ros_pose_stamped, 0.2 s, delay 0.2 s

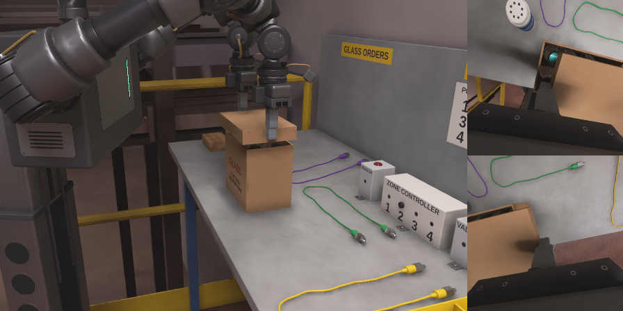R 493 4 225, 0 -1 -100, 39 -92 1, 0. L 410 200 224, 0 0 -100, 40 -92 0, 0. Base. Camera 499 -947 504, -9 94 -33, 100 10 0
right_pose: {position: {x: 0.4930, y: 0.0039, z: 0.2247}, orientation: {x: 0.980, y: 0.201, z: 0.000, w: 0.007}}
right_gripper: {position: 0.0000}
left_pose: {position: {x: 0.4097, y: 0.2002, z: 0.2244}, orientation: {x: -0.979, y: -0.203, z: 0.000, w: 0.001}}
left_gripper: {position: 0.0000}
base: {forward: 0.0000, left: 0.0000, turn_left: 0.000}

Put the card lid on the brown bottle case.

right_pose: {position: {x: 0.4770, y: 0.0322, z: 0.2184}, orientation: {x: 0.979, y: 0.205, z: 0.001, w: 0.003}}
left_pose: {position: {x: 0.3953, y: 0.2239, z: 0.2191}, orientation: {x: -0.979, y: -0.202, z: 0.001, w: -0.001}}
left_gripper: {position: 0.0001}
